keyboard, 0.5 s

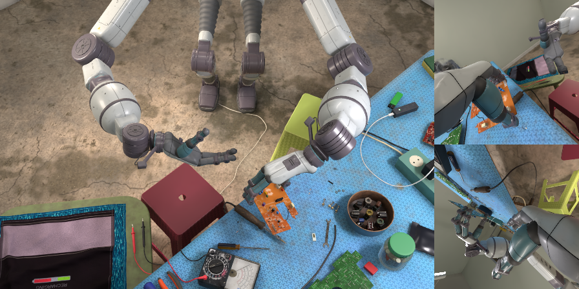R 5 1259 860, 84 -55 -4, 55 84 -2, 119, tips 22 -14 152, 30 130 153, 5 130 155. L 144 1291 725, -27 96 -9, 86 28 43, 99, tips 21 0 154, 30 -121 155, 6 -118 155. Camera 1397, 0 83 56, 100 0 0

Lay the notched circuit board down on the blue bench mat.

R> d22 f3 s14 L> d38 r31 w43 k7 e9 j16 x15
